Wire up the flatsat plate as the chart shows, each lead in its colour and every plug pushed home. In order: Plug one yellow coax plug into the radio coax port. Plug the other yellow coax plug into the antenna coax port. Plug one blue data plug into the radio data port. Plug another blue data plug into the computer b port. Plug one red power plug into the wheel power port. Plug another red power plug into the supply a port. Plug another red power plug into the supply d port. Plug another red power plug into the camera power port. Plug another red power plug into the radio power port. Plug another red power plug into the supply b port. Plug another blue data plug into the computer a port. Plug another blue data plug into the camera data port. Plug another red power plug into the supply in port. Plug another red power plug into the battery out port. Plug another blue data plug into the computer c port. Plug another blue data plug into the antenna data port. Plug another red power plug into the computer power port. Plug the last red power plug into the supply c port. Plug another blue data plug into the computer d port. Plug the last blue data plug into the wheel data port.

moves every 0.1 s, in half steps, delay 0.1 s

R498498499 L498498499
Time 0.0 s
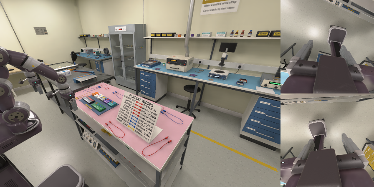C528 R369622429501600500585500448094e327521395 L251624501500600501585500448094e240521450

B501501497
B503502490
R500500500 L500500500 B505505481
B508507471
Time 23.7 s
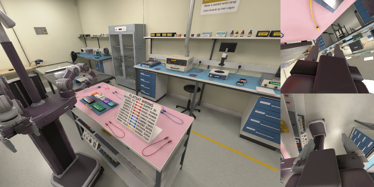C528 R350622352500600499465500406094e308522387 L298660596426560468501454411051e338584560

L434566498554462527500
L445562496543470522500
L463550495526484514500
L478538495512494507500
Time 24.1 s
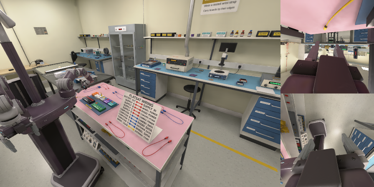C528 R350622352500600499465499406094e308522387 L284673596424557468534494406051e331597561

L489522495
L495510496503500501500
hold
hold
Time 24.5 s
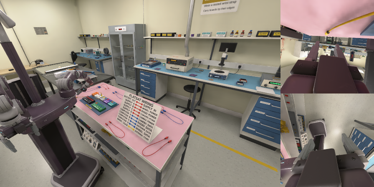C528 R350622352500600499465499406094e308522387 L281679596423556469538500407051e329603561

hold
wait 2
L503498498
hold
hold
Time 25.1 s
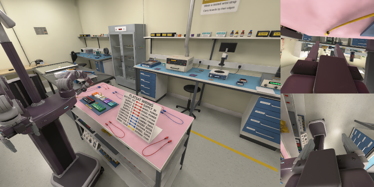C528 R350622352500600499465499406094e308522387 L281679596423556469537500407051e329603561

hold
L492506496500506500473
L483516492500514500500
L473524491501520497500
L470530491501524497500
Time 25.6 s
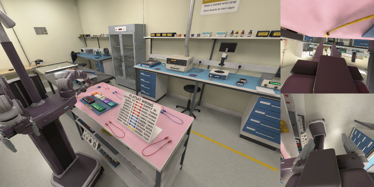C528 R350622352500600499465499406094e308522387 L279681595422556473533500406024e328602560

L476532492501520497500
L486532493502512499500
L495526496
L499520498
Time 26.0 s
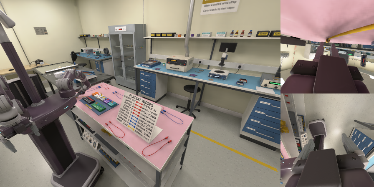C528 R350622352500600499465499406094e308522387 L274688594420557483520500402024e326603559

L499512498
L499508498
hold
hold
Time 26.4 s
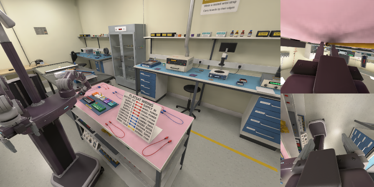C528 R350622352500600499465500406094e308522387 L274690594419557484520501402024e326606559

hold
L499502498
L499498498499500498476
hold
L499498496499500498500
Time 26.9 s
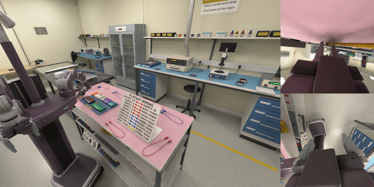C528 R350622352500600499465499406094e308522387 L274690594419557484520501402019e326605559

hold
L499496496
L501486497
L502472499
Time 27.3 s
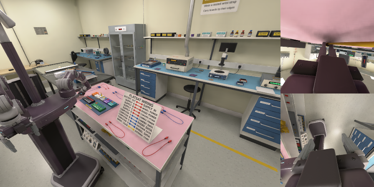C528 R350622352500600499465499406094e308522387 L274690594420558484520500402011e325605559

L506452498494504499500
L512434497488508496500
L529422493473518491500
L547418488455528486500
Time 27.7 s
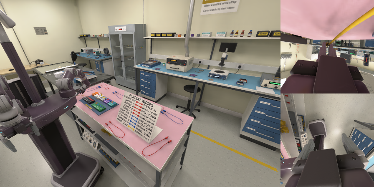C528 R350622352500600499465499406094e308522387 L275681594420558485516496401011e326595559

L561418487443538482500
L571420487439544480500
L575428487438548478500
L581438485438550478500
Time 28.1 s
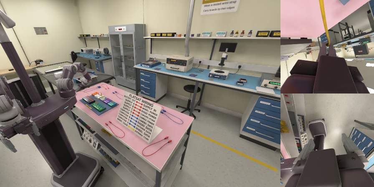C528 R350622352500600499465499406094e308522387 L287665592423561484487460409011e333577556

L589460482435554478500
L598480481432558477500
L603492482434562479500
L608498482434564479500
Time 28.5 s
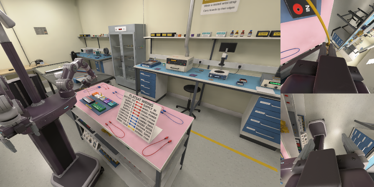C528 R350622352500600499465499406094e308522387 L306656589426565485449431449011e343567552

L608498482435564481500
L607500480437566481500
L607500480439566480500
L608502482441566479500
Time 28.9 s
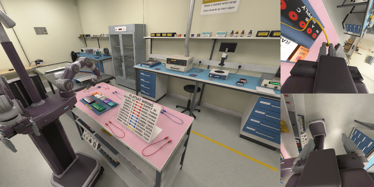C528 R350622352500600499465499406094e308522387 L328656585428569489430430514011e356565549

L606502483444568480500
L606504483445568481500
L608508482445568481500
L606516483447568482500
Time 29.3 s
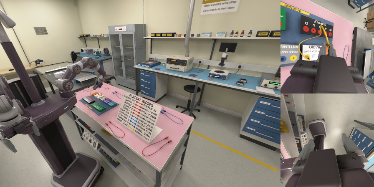C528 R350622352500600499465499406094e308522387 L351656582433574494445456571011e367564544

L600524485452566481500
L590532484456560484500
L566542488468544488500
L541552493480528492500
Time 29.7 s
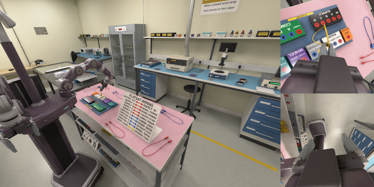C528 R350622352500600499465499406094e308522387 L373661578439580497484491598011e377569540

L518548495491514494500
L506538498
L499524498
L499512498
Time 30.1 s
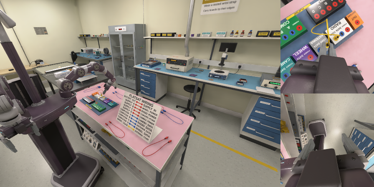C528 R350622352500600499465499406094e308522387 L378671578442581498497501600011e381576541

L499502498
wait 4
L497498499
hold
L497498499
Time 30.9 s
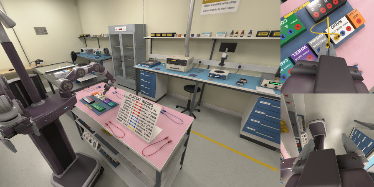C528 R350622352500600499465499406094e308522387 L378673578442582498497500600011e381577541

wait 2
L497508499
L496518501
L497520499
L500516500
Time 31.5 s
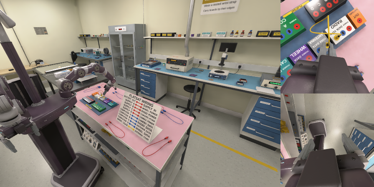C528 R350622352500600499465499406094e308522387 L378675578442582498497501600011e381579542

L499512498
L499510498
L499510498
L497510499
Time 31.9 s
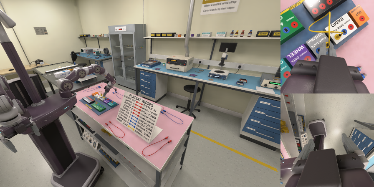C528 R350622352500600499465499406094e308522387 L378678578442582498497501600011e381582542

L497506499
hold
hold
L497510499
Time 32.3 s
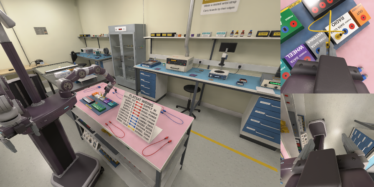C528 R350622352500600499465499406094e308522387 L378680578442582498497501600011e381583542

L499518498
L499518498
L497518499
L497514499
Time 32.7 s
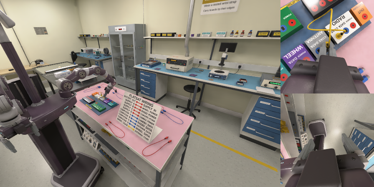C528 R350622352500600499465500406094e308522387 L378682578442581498497500600011e382585543

hold
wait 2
L497506499
L497502499499500498514
L497502499499500498513
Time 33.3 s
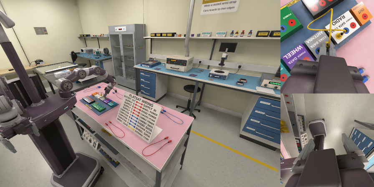C528 R350623352500600500465500406094e308522387 L378682578442581498497500600011e382586543

hold
hold
L499494496
L505486497
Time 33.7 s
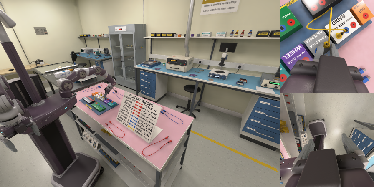C528 R350622352500600499465499406094e308522387 L378682578442581498497501600024e382585543

L512478500
L523464502
L532452501
L538444499
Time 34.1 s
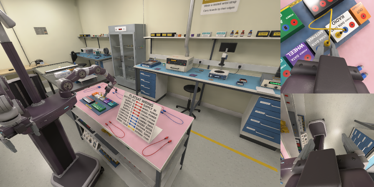C528 R350622352500600499465499406094e308522387 L381678578442582498497501600024e382583542

L538444499
L537444502
L534448501
L526460500
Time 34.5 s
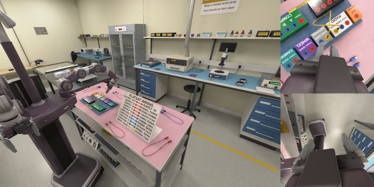C528 R350622352500600499465499406094e308522387 L389666578442582498497501600024e385579539

L516476499
L506488498
hold
L497498499
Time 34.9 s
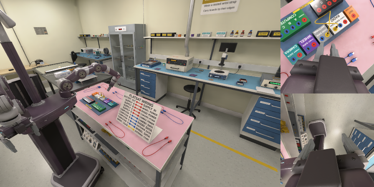C528 R350622352500600499465499406094e308522387 L393661578442582498497501600024e386578538

hold
hold
B494501500
B485502500
B474504500
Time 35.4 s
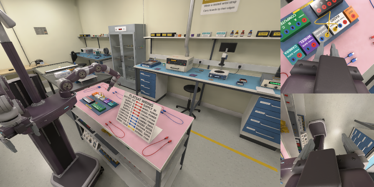C528 R350623353500600500465499406094e307522388 L393661579442581498497501600024e385578538

B463506500
B453508500
B446509500
B440509500
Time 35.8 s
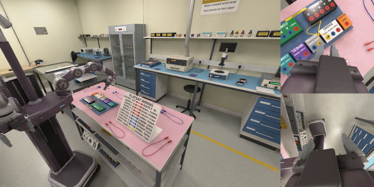C528 R334622362500600499465499406094e294522396 L377661588442582498497501600024e372577546

B436510500
B433511499
B433511499
L497498499 B435510500
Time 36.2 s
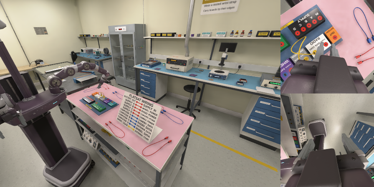C528 R310622375500600499465499406094e271522409 L353661601442582498497501600024e349578559

B438509500
B443509500
B451508500
B460506500
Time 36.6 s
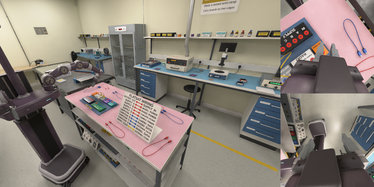C528 R287622388500600499465499406094e247522422 L330660615442582498497501600024e326578572

B469505500
B480503500
B491501500
hold
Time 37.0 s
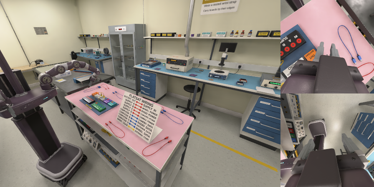C528 R276622395500600499465499406094e235522429 L320660621443582497497501600024e314578579

hold
hold
hold
hold
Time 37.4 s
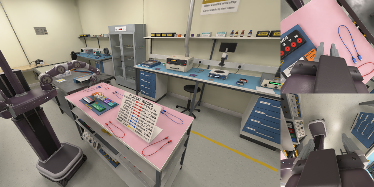C528 R277623394500600499465499406094e235522429 L321661620442582498497501600024e313578579

hold
hold
hold
L498494504501512504527
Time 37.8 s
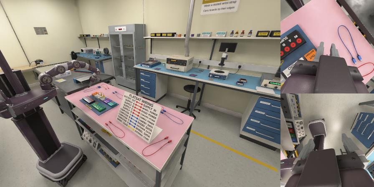C528 R277622394500600499465499406094e235522429 L320661620442582498497501600024e313578579

L495492511502526511500
L493488522502548521500
L491484530501566531500
L493480536498578537500
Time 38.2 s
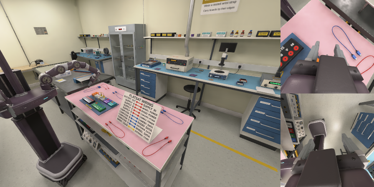C528 R277622394500600499465499406094e235522429 L320659624435575514522501597051e315578577

L496478538494582545500
L498480537490582550500
L499482539488580551500
L501486538485576553500
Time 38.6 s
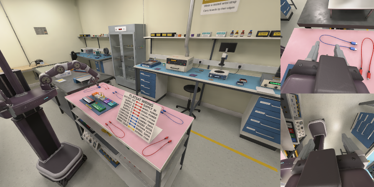C528 R277622394500600499465499406094e235522429 L319655632433554550569522569051e319577572

L503490537483574554500
L503492537481572555500
L503494534481568555500
L504494531480566554500
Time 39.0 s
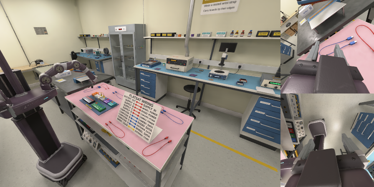C528 R277622394500600499465499406094e235522429 L320654640449538577577559523051e319576570

L504496531480564554500
L504496531481560551500
L504500528483558550500
L504500528484558549500
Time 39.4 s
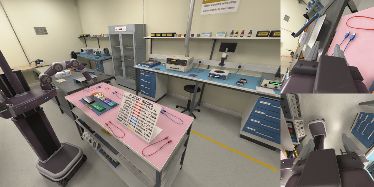C528 R277622394500600499465499406094e235522429 L321653647473534590550585483051e315573573

L504498528488556547500
L503500527488554544500
L505500526493554543500
L504500524496554541500
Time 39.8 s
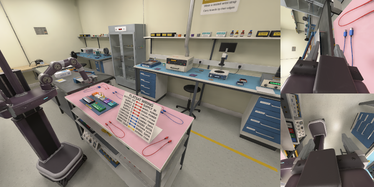C528 R277622394500600499465499406094e235522429 L323654653498537593506593463051e307569578

L504500524499554542500
L503508519499554542500
L504514514501554542500
L504518509504556543500
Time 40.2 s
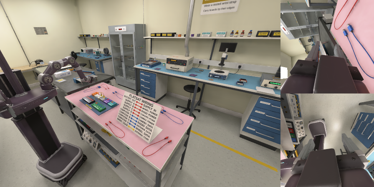C528 R277622394500600499465499406094e235522429 L324655658521541589463587468051e299568584

L504524507506556542500
L503526505509556542500
L503524505513558542500
L503524505518558541500
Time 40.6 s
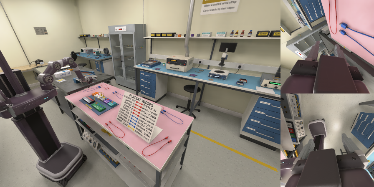C528 R277622394500600499465499406094e235522429 L325661660541547578429570495051e291570589

L502526506520560542500
L502526506523560542500
L501524504526560543500
L502524503530562542500
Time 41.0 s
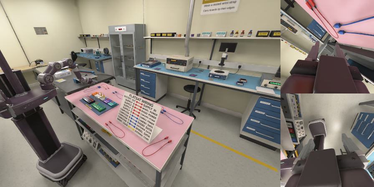C528 R277622394500600499465500406094e235522429 L326667661556551565418543538051e284575594

L502526503532562541500
L502532506529554536500
L506534508524542530500
L507534507515524516500
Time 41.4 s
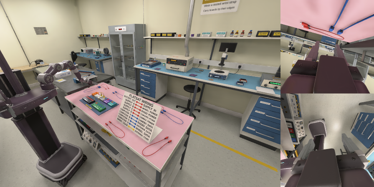C528 R277622394500600499465500406094e235522429 L327673663565556551434508575051e280581598

L508528504507510507500
L504518502
L502506499
L502500499502500499500
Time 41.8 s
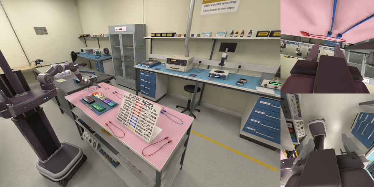C528 R277622394500600499465499406094e235522429 L328679664565558549440500580051e280588600

hold
L499498498
hold
L500498500500500500475
L505506504
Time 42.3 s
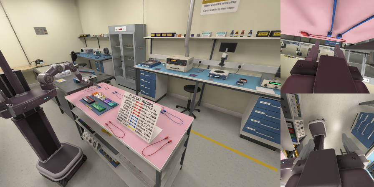C528 R277622394500600499465499406094e235522429 L328679664566557549440500580051e280588600

L511514509
L517524515
L520530520500500500500
L517532515
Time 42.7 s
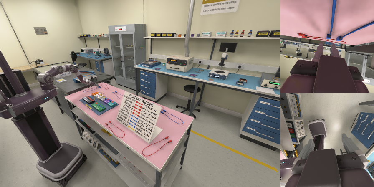C528 R277622394500600499465499406094e235522429 L331683667566557549441500580026e281593600

L511528509500500500500
L504522502
L500516500
L499510498
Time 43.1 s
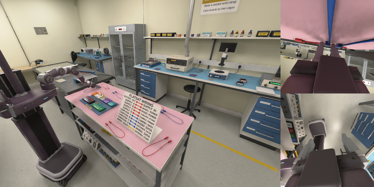C528 R277622394500600499465499406094e235522429 L333690669566558548441500581026e282601600

L501508497500500500500
hold
hold
L497504495
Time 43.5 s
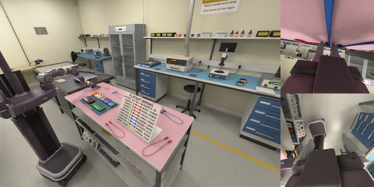C528 R277622394500600499465500406094e235522429 L333690669566557549441500581026e282603600

L493498493
L492498491
L494498492498500501474
hold
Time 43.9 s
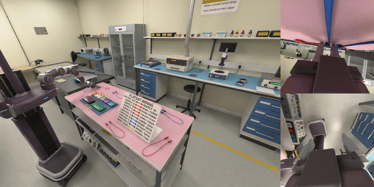C528 R277622394500600499465499406094e235522429 L333690669566557548441500581026e282602600

hold
hold
L499496498
L499486498
L499472498499500498500
